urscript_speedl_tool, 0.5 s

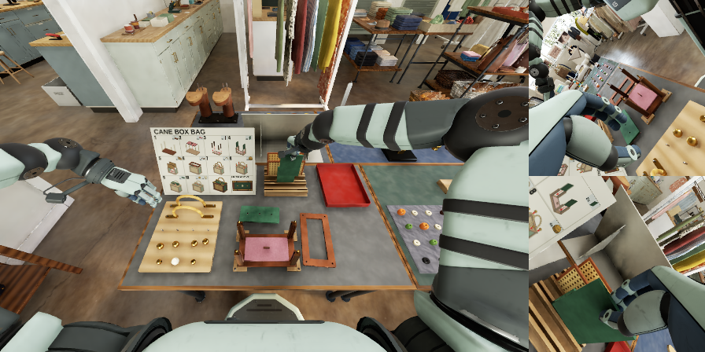R 101 453 463, 1 100 4, -18 -4 98, 0, tips 13 32 104, 18 46 105, 3 44 104, -11 41 102. L -323 427 256, 17 98 -3, -97 17 14, 30, tips 12 -18 105, 20 -60 105, 5 -61 106, -8 -34 56. Base. Head 0 50. Camera 678, 0 77 64, 100 0 0

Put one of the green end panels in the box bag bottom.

speedl(in_tool([0.034, -0.185, -0.056, -0.04, 0.01, -1.13]), a=5) # right
rq_move(255) # right
set_thumb([0.000, 0.000, 0.000]) # right
set_index([0.000, 0.000, 0.000]) # right
set_middle([0.000, 0.000, 0.000]) # right
set_ring([-0.001, 0.002, 0.002]) # right
speedl(in_tool([0.000, -0.001, 0.000, 0.00, 0.00, 0.00]), a=5) # left
rq_move(160) # left
set_thumb([0.000, 0.000, 0.000]) # left
set_index([0.000, 0.000, 0.000]) # left
set_middle([0.000, 0.000, 0.000]) # left
set_ring([0.000, 0.000, 0.000]) # left
set_base([0.000, 0.000, 0.000])
set_head([0.00, 0.00])
